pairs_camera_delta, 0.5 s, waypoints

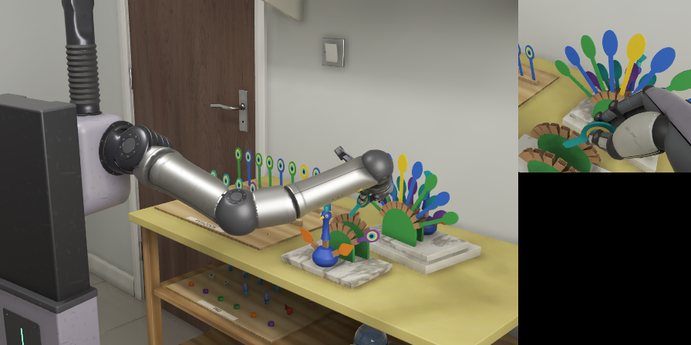R 237 63 1559, -36 61 71, 76 -25 60, 0, tips 13 36 104, 20 45 105, 6 45 105, -8 36 47. Base. Camera 660, -1 -96 -27

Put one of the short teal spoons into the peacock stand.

position x=+15 y=+34 z=-18 rotation rx=+2.0 ry=-0.3 rz=+1.3 thumb thumb_x=+6 thumb_y=+36 thumb_z=-24 index index_x=-5 index_y=-19 index_z=-10 middle middle_x=-2 middle_y=-17 middle_z=-11 ring ring_x=+0 ring_y=+0 ring_z=+0
